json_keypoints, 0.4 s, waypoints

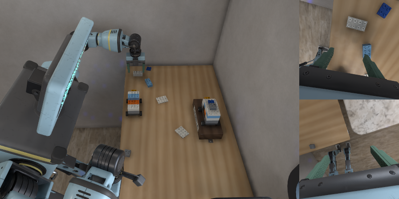R 377 -211 295, 0 0 -100, 0 -100 0, 110. L 351 614 103, 0 -2 -100, 100 8 -1, 79. Base. Camera 502 -498 1066, -4 67 -74, 100 6 0
{"right": {"points": [377.0, -210.7, 414.8, 377.1, -145.6, 294.9, 377.1, -275.6, 294.8]}, "left": {"points": [351.5, 616.1, 223.3, 400.5, 617.7, 103.0, 301.4, 609.3, 103.6]}, "base": [0.0, 0.0, 0.000]}

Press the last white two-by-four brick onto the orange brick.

{"right": {"points": [377.1, -210.8, 414.6, 377.2, -145.8, 294.6, 377.1, -275.8, 294.5]}, "left": {"points": [350.5, 688.0, 172.0, 400.7, 690.8, 52.3, 301.5, 682.4, 51.9]}}
